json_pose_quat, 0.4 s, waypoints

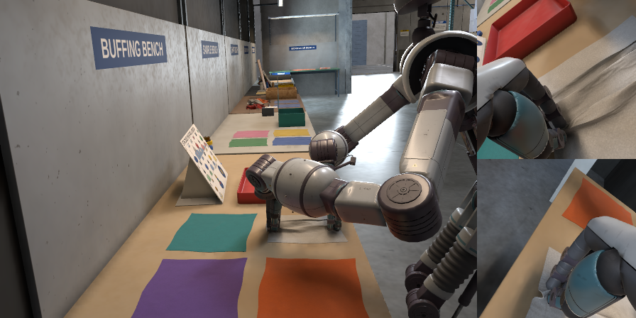R 364 219 24, 0 0 -100, -24 97 0, 0, tips 21 51 152, 29 67 154, 6 66 153. L 554 269 23, 1 -2 -100, -23 97 -2, 0, tips 22 -51 151, 30 -70 154, 6 -68 152. Base. Camera 208 1539 586, 33 -91 -24, -94 -33 -5
{"right": {"position": [0.364, 0.219, 0.024], "rotation": [0.000, -0.119, 0.993, 0.000], "gripper": 0.000, "thumb": [0.021, 0.051, 0.152], "index": [0.029, 0.067, 0.154], "middle": [0.006, 0.066, 0.153]}, "left": {"position": [0.554, 0.269, 0.023], "rotation": [0.003, -0.116, 0.993, -0.009], "gripper": 0.000, "thumb": [0.022, -0.051, 0.151], "index": [0.030, -0.070, 0.154], "middle": [0.006, -0.068, 0.152]}, "base": [0.000, 0.000, 0.000]}

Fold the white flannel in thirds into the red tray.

{"right": {"position": [0.365, 0.219, 0.034], "thumb": [0.023, 0.064, 0.147], "index": [0.029, 0.056, 0.150], "middle": [0.006, 0.064, 0.152]}, "left": {"position": [0.554, 0.269, 0.033], "thumb": [0.024, -0.062, 0.147], "index": [0.029, -0.061, 0.150], "middle": [0.006, -0.066, 0.152]}}
